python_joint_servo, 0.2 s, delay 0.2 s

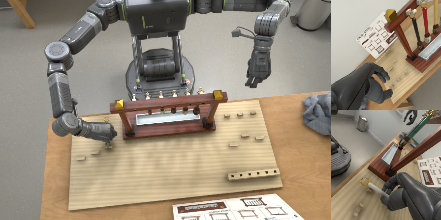R joints 112 40 -100 51 134 -84 -82, 628 -280 51, 0 -2 -100, -2 100 -2, 7, tips 16 38 123, 22 60 124, 4 60 121, -10 40 66, -21 39 60. L joints 131 70 -88 106 90 -82 28, 520 328 206, -1 1 -100, -98 18 1, 24, tips 15 -27 125, 24 -66 126, 6 -66 125, -10 -40 66, -21 -39 59. Torso joints 132. Base. Camera 1009 -52 1090, -41 3 -91, 11 99 -2
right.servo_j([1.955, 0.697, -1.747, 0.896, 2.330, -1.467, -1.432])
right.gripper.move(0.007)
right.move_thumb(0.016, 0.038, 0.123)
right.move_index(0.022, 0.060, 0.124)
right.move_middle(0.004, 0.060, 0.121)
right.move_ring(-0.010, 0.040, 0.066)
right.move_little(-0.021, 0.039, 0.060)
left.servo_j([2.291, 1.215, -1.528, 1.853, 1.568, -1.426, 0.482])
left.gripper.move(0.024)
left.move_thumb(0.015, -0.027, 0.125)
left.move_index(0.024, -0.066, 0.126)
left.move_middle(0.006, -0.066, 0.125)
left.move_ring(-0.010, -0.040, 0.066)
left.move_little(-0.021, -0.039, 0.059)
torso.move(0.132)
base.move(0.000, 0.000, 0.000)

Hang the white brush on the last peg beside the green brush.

right.servo_j([2.123, 0.709, -1.830, 1.058, 2.206, -1.635, -1.621])
right.gripper.move(0.000)
right.move_thumb(0.017, 0.049, 0.119)
right.move_index(0.022, 0.055, 0.122)
right.move_middle(0.004, 0.055, 0.120)
right.move_little(-0.020, 0.039, 0.060)
left.servo_j([2.325, 1.216, -1.565, 1.853, 1.577, -1.416, 0.482])
left.move_middle(0.006, -0.066, 0.126)
left.move_little(-0.021, -0.039, 0.060)
